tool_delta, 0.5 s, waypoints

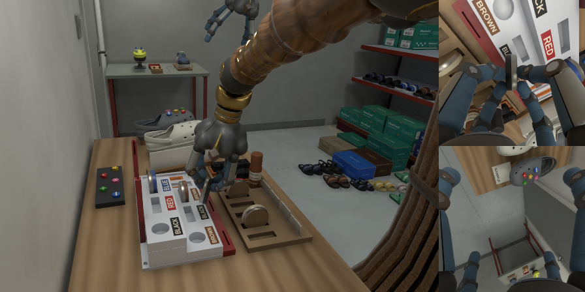R 34 116 1249, -37 91 16, -68 -39 62, 195, tips 0 -110 179, 109 0 179, 0 109 179, -109 0 179. L -15 402 691, -21 97 11, -80 -11 -59, 24, tips 0 22 177, 21 -3 176, 3 -21 176, -20 3 177. Camera 531, 1 40 91, 100 -3 0

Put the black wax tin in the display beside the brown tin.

R500500500t500500500i500500500m500500500 L487533515514511461485t501488493i485514491m486515491r516486490
